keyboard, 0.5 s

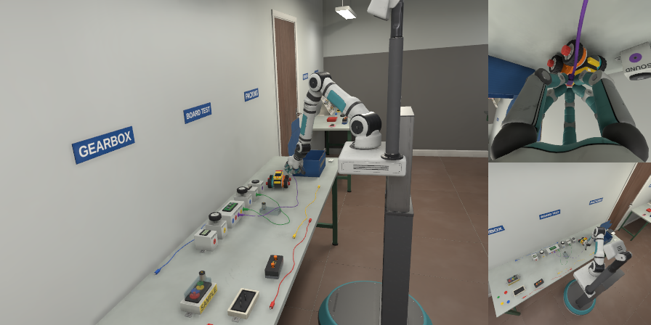R 243 712 2174, -28 77 58, -80 -52 30, 12, tips 0 -16 146, 18 -1 146, 8 10 143, -7 10 144, -12 -4 143. Base. Camera 843, -2 28 96, 100 8 0

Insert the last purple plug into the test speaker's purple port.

> a47 f1 s15 q21 x5 thumb 0 1 -1 index -2 0 -1 middle -1 -1 0 ring 0 -2 -1 little 1 1 -1
